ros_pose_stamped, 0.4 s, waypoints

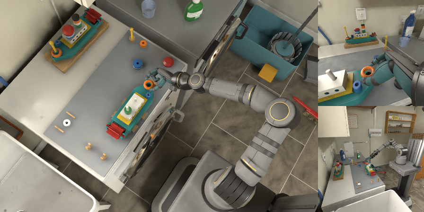R 503 -185 77, 40 63 -67, 83 -55 -2, 23, tips 12 15 105, 12 63 105, 6 37 58. Base. Camera 244 220 1264, 14 -28 -95, -82 -57 5
pose: {position: {x: 0.5032, y: -0.1853, z: 0.0773}, orientation: {x: -0.806, y: -0.428, z: -0.356, w: 0.201}}
gripper: {position: 0.0228}
thumb: {thumb_x: 0.0122, thumb_y: 0.0145, thumb_z: 0.1047}
index: {index_x: 0.0125, index_y: 0.0633, index_z: 0.1053}
middle: {middle_x: 0.0056, middle_y: 0.0366, middle_z: 0.0576}
base: {forward: 0.0000, left: 0.0000, turn_left: 0.000}

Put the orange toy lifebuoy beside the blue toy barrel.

pose: {position: {x: 0.5040, y: -0.1858, z: 0.0661}, orientation: {x: -0.807, y: -0.424, z: -0.353, w: 0.210}}
gripper: {position: 0.0079}
thumb: {thumb_x: 0.0123, thumb_y: 0.0195, thumb_z: 0.1042}
index: {index_x: 0.0129, index_y: 0.0585, index_z: 0.1047}
middle: {middle_x: 0.0056, middle_y: 0.0366, middle_z: 0.0579}
